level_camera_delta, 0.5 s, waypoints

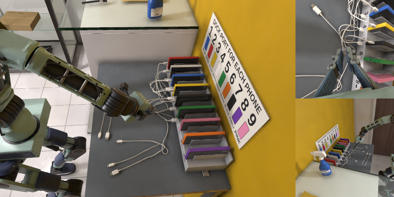R 35 699 474, 40 80 44, 69 -58 43, 11. Base. Camera 802, 3 79 61, 100 -4 0

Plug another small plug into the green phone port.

R530500490523462454489 B499500500
